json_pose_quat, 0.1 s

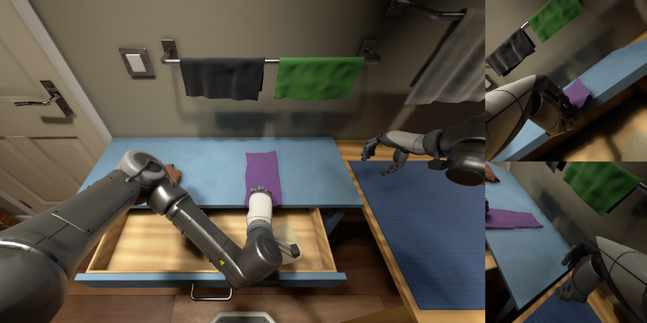R 550 -406 952, 10 5 -99, 88 47 11, 47, tips 13 19 134, 25 82 136, 7 83 135, -11 83 131. L 486 -66 827, 54 -2 -84, -84 4 -54, 20, tips 16 -33 133, 25 -68 135, 7 -70 135, -11 -67 132. Base. Head 0 47. Camera 134 -3 1412, 68 0 -73, 0 -100 0
{"right": {"position": [0.550, -0.406, 0.952], "rotation": [0.028, 0.515, 0.856, 0.047], "gripper": 0.047, "thumb": [0.013, 0.019, 0.134], "index": [0.025, 0.082, 0.136], "middle": [0.007, 0.083, 0.135], "ring": [-0.011, 0.083, 0.131]}, "left": {"position": [0.486, -0.066, 0.827], "rotation": [0.197, -0.663, 0.693, -0.203], "gripper": 0.020, "thumb": [0.016, -0.033, 0.133], "index": [0.025, -0.068, 0.135], "middle": [0.007, -0.070, 0.135], "ring": [-0.011, -0.067, 0.132]}, "base": [0.000, 0.000, 0.000], "head": [-0.001, 0.820]}

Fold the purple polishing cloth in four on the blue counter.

{"right": {"thumb": [0.014, 0.019, 0.134], "middle": [0.006, 0.082, 0.135], "ring": [-0.011, 0.082, 0.131]}, "left": {"position": [0.484, -0.066, 0.827], "rotation": [0.200, -0.662, 0.691, -0.210], "gripper": 0.016, "thumb": [0.016, -0.035, 0.134], "index": [0.025, -0.065, 0.135], "middle": [0.007, -0.065, 0.135], "ring": [-0.011, -0.064, 0.132]}, "head": [-0.003, 0.821]}
